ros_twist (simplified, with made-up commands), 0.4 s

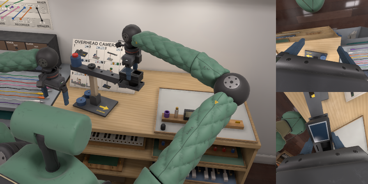R 677 60 282, 0 0 -100, 100 2 0, 58. L 393 300 237, 0 0 -100, 0 100 0, 110. Base. Camera -276 -446 966, 72 36 -59, 45 -89 2

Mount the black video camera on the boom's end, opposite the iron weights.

right_twist: {linear: {x: 0.006, y: 0.001, z: -0.041}, angular: {x: 0.05, y: -0.03, z: 0.02}}
right_gripper: {position: 0.048}
left_twist: {linear: {x: 0.000, y: 0.000, z: 0.000}, angular: {x: 0.00, y: 0.00, z: 0.00}}
left_gripper: {position: 0.110}
cmd_vel: {linear: {x: 0.000, y: 0.000}, angular: {z: 0.000}}
